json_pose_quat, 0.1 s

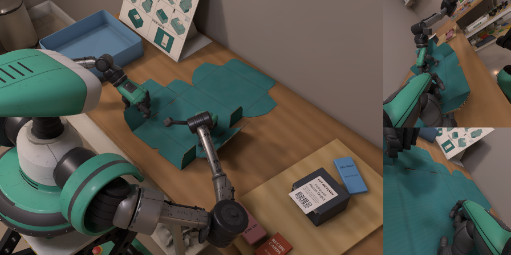R 524 -75 -1, 2 1 -100, 78 62 2, 29, tips 16 16 107, 16 78 108, 6 44 74, -10 40 66, -22 39 60. L 426 132 30, 1 -14 -99, -17 98 -14, 29, tips 16 -17 107, 16 -77 107, 6 -43 74, -10 -40 66, -21 -39 60. Base. Camera -132 -768 1157, 43 49 -76, 70 -72 -6
{"right": {"position": [0.524, -0.075, -0.001], "rotation": [0.008, 0.435, 0.900, 0.007], "gripper": 0.029, "thumb": [0.016, 0.016, 0.107], "index": [0.016, 0.078, 0.108], "middle": [0.006, 0.044, 0.074], "ring": [-0.010, 0.040, 0.066], "little": [-0.022, 0.039, 0.060]}, "left": {"position": [0.426, 0.132, 0.030], "rotation": [0.000, -0.084, 0.994, -0.072], "gripper": 0.029, "thumb": [0.016, -0.017, 0.107], "index": [0.016, -0.077, 0.107], "middle": [0.006, -0.043, 0.074], "ring": [-0.010, -0.040, 0.066], "little": [-0.021, -0.039, 0.060]}, "base": [0.000, 0.000, 0.000]}

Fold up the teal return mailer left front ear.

{"right": {"position": [0.523, -0.075, -0.011], "rotation": [0.006, 0.436, 0.900, 0.009], "gripper": 0.031, "thumb": [0.018, 0.014, 0.108], "index": [0.016, 0.077, 0.107], "little": [-0.021, 0.039, 0.060]}, "left": {"position": [0.427, 0.098, 0.050], "gripper": 0.028, "little": [-0.021, -0.038, 0.060]}, "base": [0.000, 0.000, -0.001]}
